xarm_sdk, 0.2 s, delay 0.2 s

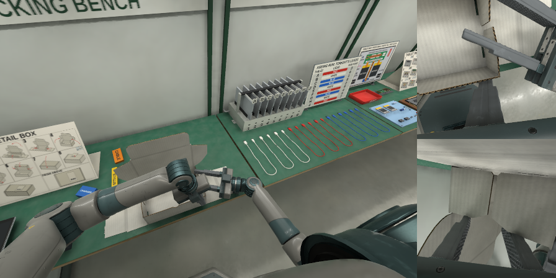R 538 -112 90, 50 86 0, -86 50 1, 55. L 428 -108 73, 0 -26 -97, 1 -97 26, 0. Base. Camera 129 -28 771, 65 -24 -72, -34 -94 0
right.set_servo_cartesian([538.1, -111.6, 89.7, 100.4, 89.5, 160.3])
right.set_gripper_position(368)
left.set_servo_cartesian([428.0, -108.4, 72.5, 164.9, 0.1, 0.3])
left.set_gripper_position(0)
base.move(0.0, 0.0, 0.0)

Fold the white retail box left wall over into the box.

right.set_servo_cartesian([535.7, -111.0, 82.0, 137.4, 89.8, 197.2])
right.set_gripper_position(372)
left.set_servo_cartesian([407.0, -75.5, 71.1, 166.1, 0.3, 0.3])
base.move(-0.1, 0.1, 0.0)
